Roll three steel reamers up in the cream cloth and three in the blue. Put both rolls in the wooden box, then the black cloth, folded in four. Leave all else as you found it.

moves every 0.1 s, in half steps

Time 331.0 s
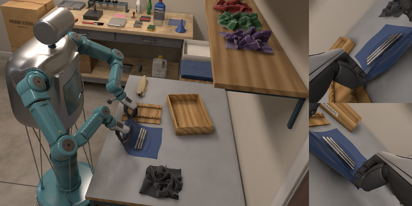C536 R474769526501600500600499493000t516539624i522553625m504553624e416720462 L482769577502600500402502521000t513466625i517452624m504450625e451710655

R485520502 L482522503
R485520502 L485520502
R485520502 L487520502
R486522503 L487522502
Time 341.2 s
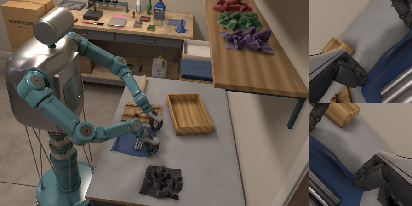C536 R514784522499600500600501493000t515535625i521552626m504549626e433717482 L521784568499600500402499521000t515464625i520450625m505450626e459711631

Rt502515495i499490496m500494497
Rt502520493i499487495m501492496
hold
Li502513495m500506497
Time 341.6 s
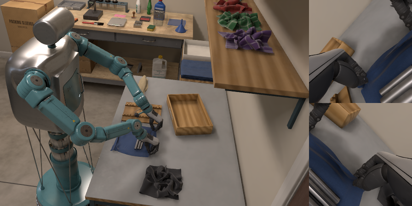C536 R514784522499600500600501493000t515536625i523550626m505548626e433717482 L521784568499600500402499521000t515464625i518450625m505450626e459711631

L501502503502500504500t502489496i502505498m499500498
L503498502504500509500t500502499i501491501m499488500
L507494500504500517500t499512499i500481501m500481501
Ri496489495 L507492500504500524500t499514500i500479501m500486500
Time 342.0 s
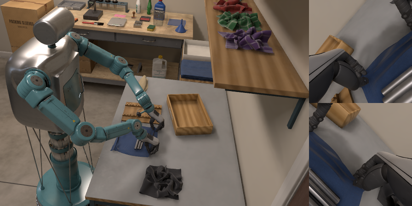C536 R514784522499600500600501493000t515537625i523549625m505548626e433717482 L521783569490600502403490521016t515470624i521441627m504437625e460709629

Rm499493496 L504492498503500521500t500511500i500482499m500490500
L499494497503500514500t500504500i500490498
Ri499488495 L497498498502500508500i500498499
L498500499502500508500
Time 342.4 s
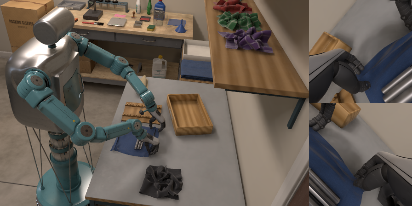C536 R514784522499600500600501493000t513537625i521550625m504548626e433717482 L520782568481598504404480521033t515477624i521428625m504430625e461707625

L497502501i500502500m500499500
L498502499500500500500
L499506502498500492500
L497508501497500486500
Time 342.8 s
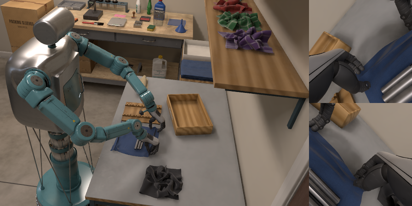C536 R514784522499600500600501493000t514537625i522550625m503548626e433717482 L520783568483598504404482521032t515477624i521430625m504430625e461707625

L497508501496500483500
L496508500496500483500
L497508501496500483500
L497508501498500485500
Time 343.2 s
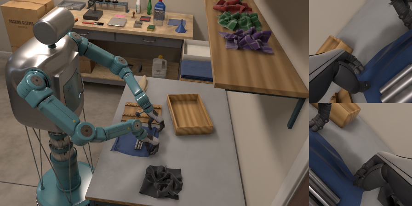C536 R514784522499600500600501493000t514537625i522550625m503548626e433717482 L520784568495600501402495521032t515477624i521431625m504430625e459710630

L497506501499500490500e498504511
L497506501499500494500
L500504500i500499501
L500504500
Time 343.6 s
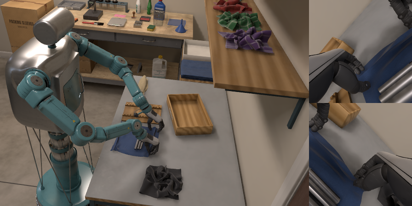C536 R514784522499600500600501493000t514537625i522550625m503548626e433717481 L520784568500600500402500521032t515477624i521431625m504430625e459711632

hold
Li500498500
Lt500498500i500503500m500502500
L497504501t500496500i500505500m500505500
L494504501t500496500
L493504503t500496500i500505500m500505500
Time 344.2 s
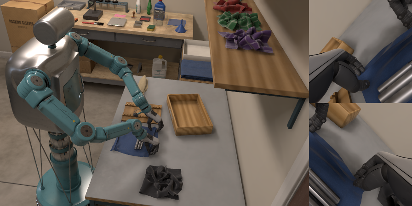C536 R514784522499600500600501493000t514537625i522550625m503548626e433717481 L519784568500600500402500521025t515474624i521435625m504434625e459711632

L493504503t500496500i500505500m500505500
L493504503i500505500m500505500
L493504503t500496500i500506500m500505500
L494504501i500505500m500505500
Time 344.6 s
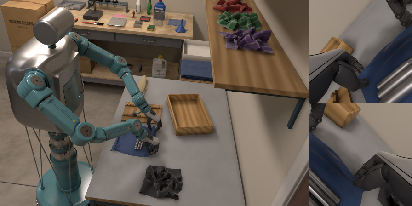C536 R514784522499600500600501493000t514537625i522550625m503548626e433717481 L518784569500600500402500521013t516469624i521442626m504441625e459711634

L494504501t500496500i500506500m500505500
L492504502t500496500i500506500m500505500
L492504502501500503500t499496500i500506500m500505500
Lt499496500i500506499m500505500
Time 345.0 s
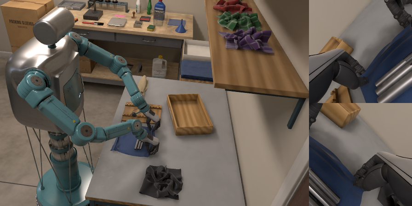C536 R514784522499600500600501493000t514537625i522550625m503548626e433717481 L516784569499600500402499521003t515466625i521448626m504447625e458711634

Lt500495500i500506498m500505500
Lt500494500m500505500
Lm500505500
Lt501491498i499505499m500502499
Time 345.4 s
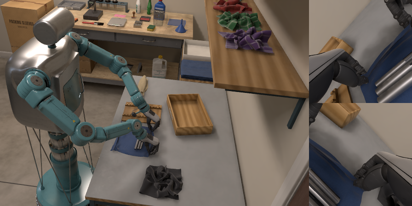C536 R514784522499600500600501493000t514537625i522550625m503548626e433717481 L516784569499600500402499521000t515464626i521450625m504451626e458711634

Lt501484494i499510496m501504497
Lt502479492i498513494m501506496
hold
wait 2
R497504498 L501502503
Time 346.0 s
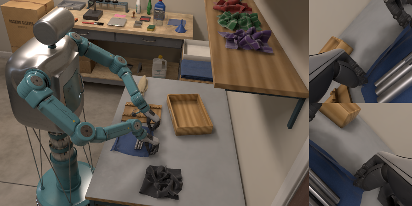C536 R514784522499600500600501493000t514537625i522550625m503548626e433717481 L516784569499600500402499521000t513464625i518452625m504452625e458711634

R497500498 L498500503
R495496497 L498496503501500498500
R492490497 L496492502
R492484497499500497500 L493488503
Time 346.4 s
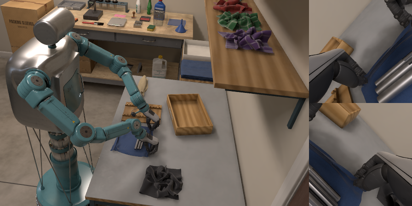C536 R513783522499600500600501493000t514537625i522550625m503548626e432717480 L516783569499600500402499521000t513464625i518452625m504452625e458711635

R493482500 L493486503499500497500
R493482500 L493486503
R491480499499500497500 L491486504
R488478500 L491484504499500497500
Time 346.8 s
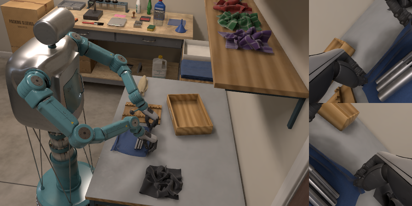C536 R511779522501600500600499493000t514537625i522550625m503548626e431717477 L514780569501600500402501521000t513464625i518452625m504452625e458710638

R486478500499500497500 L489484503
R486478500499500497500 L486486503499500497500
R483482501499500497500 L486488503500500496500
R483484501499500497500 L486490503
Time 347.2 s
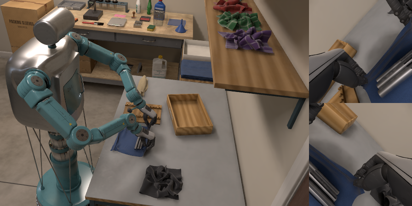C536 R508774523503600500600497493000t514537625i522550625m503548626e429717474 L511777570504600499402504521000t513464625i518452625m504452625e458710641

R483486501500500496500e493496484 L486492503499500497500
R480488502500500496500 L486492503498500496500
R478488501499500497500 L486494503499500494500e498496511
R477490502499500497500 L485494502
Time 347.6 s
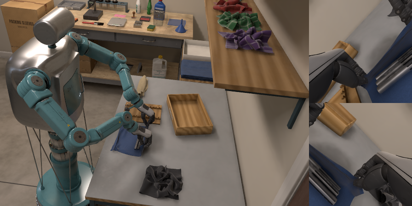C536 R504771523506600500600494493000t514537625i522550625m503548626e427716471 L509775570507600498403507521000t513464625i518452625m504452625e457710643

R477492502499500494500 L485494502500500496500
R477494502499500494500 L483498504500500496500
R477494502500500496500 L485500505499500494500
R477500502500500496500 L486500503499500494500
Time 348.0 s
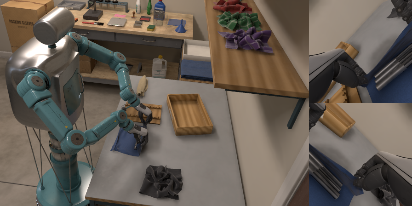C536 R500770524510600499599490493000t514537625i522550625m503548626e425718468 L506774571510600498403510521000t513464625i518452625m504452625e456710646

R478502501499500494500 L485502502499500494500
R478504501499500494500 L485504502499500494500
R477506502500500496500 L483504504499500494500
R477510502499500494500 L485504505499500494500
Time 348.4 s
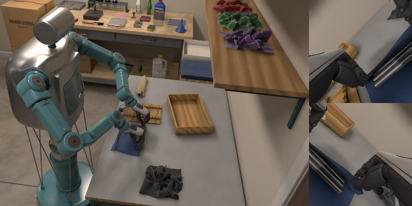C536 R495770525514599499599486493000t514537625i522550625m503548626e421720467 L502774571514599497403515521000t513464625i518452625m504452625e454712647

R477510502499500494500 L486506503499500494500
R480510502499500494500 L486508503499500494500
R483510501499500494500 L486506503499500494500
R483514501500500496500 L486506503500500496500
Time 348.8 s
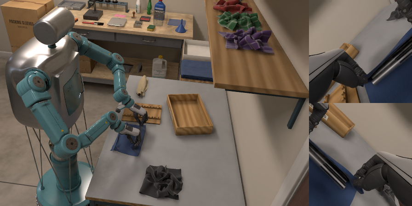C536 R491772525518598498598482493000t514537625i522550625m503548626e418722466 L500775572518598496404518521000t513464625i518452625m504452625e452714649

R482516503501500494500 L486508503500500496500
R483518501500500493500e488508497 L487510502500500493500
R485518502499500494500 L487510502500500493500
R486518500499500494500 L487510502499500494500
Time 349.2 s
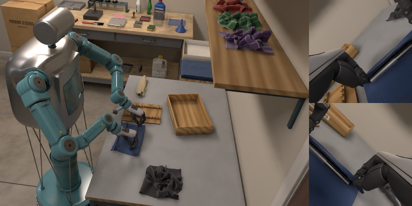C536 R488775526523597498597477493000t514537625i522550625m503548626e415724466 L497777572523597496405523520000t513464625i518452625m504452625e450717649

R486518500 L489510503498500496500
R490514501499500497500 L492508502499500497500
R494510501499500497500 L496506502499500497500
hold
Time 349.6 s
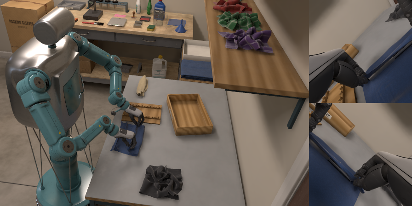C536 R486778526525597498596474493000t514537625i522550625m503548626e413726466 L495779572525597495405526520000t513464625i518452625m504452625e448718650

hold
hold
hold
R501502498t503515495i498492497m501496498 L499502502t503483494i502509496m500502498
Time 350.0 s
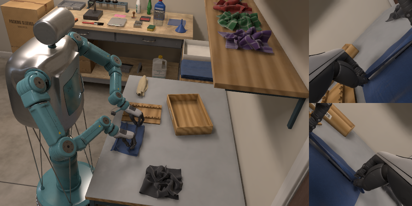C536 R486779526526597498596474493000t514537625i522550625m503548626e413726466 L495779572525597494406526520000t513464625i518452625m504452625e448718650

R499504497t502503498i499504500m500508500 Lt503495498i503496501m500491501
R498506499t501488500i500517501m500518501 L497504501t502510499i502481501m500481501
R498506499t501483500i500521501m500520500 L497506501t501517500i500477500m500478501
R499504502t500483501i500518500m501513499 Lt500517500i500480499m500484500
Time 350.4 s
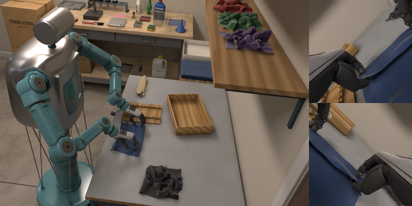C536 R486780526526597498596474493026t515525625i521568627m504566626e412726466 L495780573525597495406526520027t515475625i521432626m504432626e448719650

R499504502t500491500i500509499m501510499 L496502500t500509500
R496502502t500497500 L494502499i500497500m500497500
R494500501m500504500 L493502500e504496500
R492498502501500503500 L490500501501500503500e504494500
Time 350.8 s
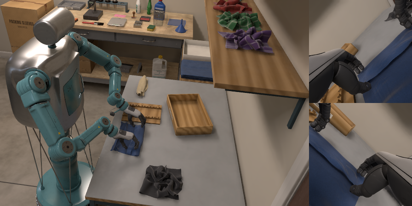C536 R485780526526597498596474493038t515520625i521573626m504573625e412726466 L493780573525597494406526520038t515480624i521427625m504427625e448719650

R492498502 L490496501502500504500
R492494502501500506500 L490492501501500506500
R491488499500500507500 L490486501501500506500
R493480500499500509500 L492480502502500508500
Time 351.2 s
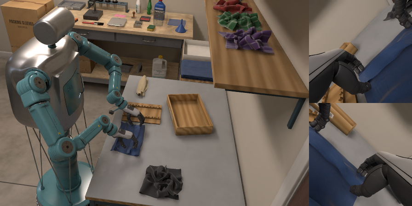C536 R483778526521598498597479493038t515520625i521573626m504574625e412726465 L491778573521598496405522521038t515480624i521427625m504427625e448717651

R492476502501500510500 L492476502503500511500
R491478504501500510500 L488480500503500511500
R487484502501500510500 L486484500503500511500
R482492503501500510500 L482492503501500510500
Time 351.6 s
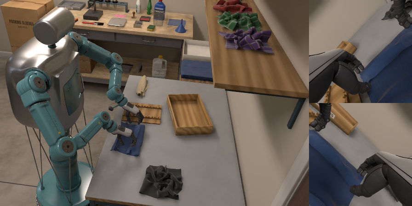C536 R480774527514599499599486492038t515520625i521573626m504574625e413724464 L488774573513599497403514521038t515480624i521427625m504427625e450715652

R476500504501500510500 L475500506502500508500
R470506507501500510500e499498497 L466506505504500509500
R463508507501500510500 L459508505503500511500
R458508507501500510500 L458508507501500510500
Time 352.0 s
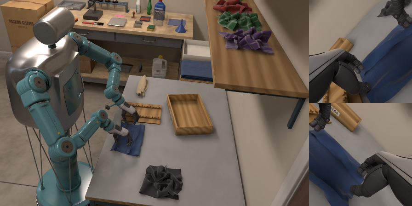C536 R473775528507600500599493493038t515520625i521573626m504574625e413724464 L480775575506600499402507521038t515480624i521427625m504427625e449716653

R455510508501500510500 L456510506502500508500e496502507
R457508509499500509500 L459510505502500508500
R464508508500500507500 L465508504501500506500
R474506508501500506500 L474506505501500506500
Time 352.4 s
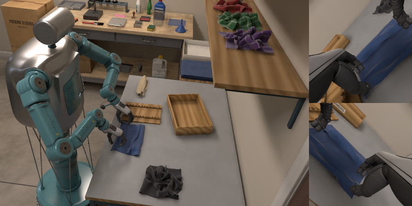C536 R465777530502600500600498493038t515520625i521573626m504574625e410726464 L473777576502600499402502521038t515480624i521427625m504427625e447717654

R482504503 L482504503
R492502502499500502500 L492502502
R497502501
hold
hold
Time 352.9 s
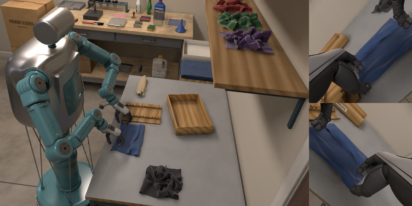C536 R462777530500600500600500492038t515520625i521573626m504574625e409726464 L470777576501600500402501521038t515480624i521427625m504427625e447717654

R498506499501500498500 L503508499
R497514498499500497500 L506514499499500497500
R498520499499500497500 L503520499
R500522500 L500522500
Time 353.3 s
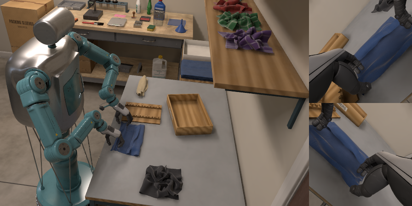C536 R462779530501600500600499492038t515520625i521573626m504574625e408727464 L471779576502600500402502521038t515480624i521427625m504427625e446718654

R500520500 L500520500
R500518500 L501518498
R500514500 L501512498
R500510500 L500508500
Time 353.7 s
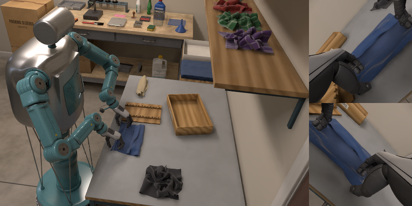C536 R462784530502600500600498492038t515520625i521573626m504574625e407728465 L471784576502600500402502521038t515480624i521427625m504427625e445720653

L500506500
R500506500
Re504496498
Lt500499500
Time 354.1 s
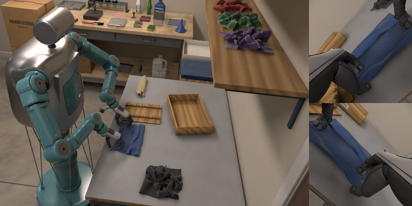C536 R462784530502600500600498493038t514520624i521573626m504574625e408728465 L471784576502600500402502521038t515480624i521427625m504427625e445720653

Lm500499500
hold
Rt502501500
hold
Rt501504500i500497500m500497500 Lt500497500i500502500m500503500
R503504499t501505500i500494500m500495500 L503504502t500495500i500505500m500505500
R506504499 L506504501m500505500
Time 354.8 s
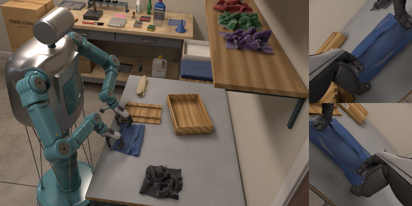C536 R462784530501600500600499493035t514521625i521571626m504571625e408727464 L471784576501600499402502521035t515479624i521429625m504429625e445720653

R509506496t501506500i500494500m500495500 L509504501t500495500i500505500m500505500
R508506495i500494500m500495500 L509504501t500495500i500505500m500505500
R508506495t500506500i500494500m500495500 L509504501t500495500i500505500m500505500
R509506496t500507500i500493500m500495500 L509506501t500495500i500505500m500505500
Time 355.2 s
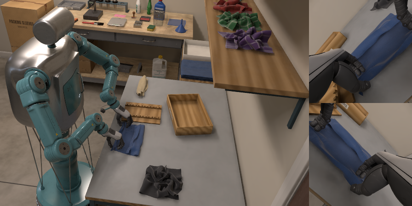C536 R463784530501600500600499493025t515524625i521564626m504565625e408727465 L472784576501600499402502521025t515476625i521435625m504435625e445719653

R509506496t500507500i500493500m500495500 L509506501t500494500i500505500m500505500
R508506495t500508499i500493499m500495500 L509506501t500494500i500505500m500505500
R508506495500500500500t500508499i500492499m500495500 L509506501t500493500i500505500m500505500
R509506496t500508499i500493499m500495500 L509506501t500493499i500505500m500505500
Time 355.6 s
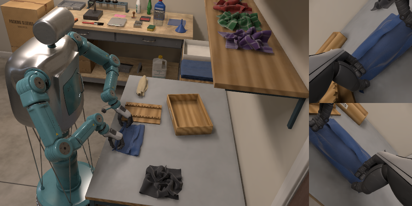C536 R465784530501600500600499493012t515530625i521555626m504559625e409727465 L474784575501600499402502521017t515473625i521441626m504441626e446719653

R509506496i500495500m500495500 L509506501t500492499i500506500m500506500
R507506497t500506500i500495500m500495500 L509506501502500501500t500492499i500506500m500506500
R505506496t500506500i500495499m500495500 Lt500493500i500506500m500506500
R502506497499500502500t500508499i500495498m500495499 Lt500493500i500507499m500506500
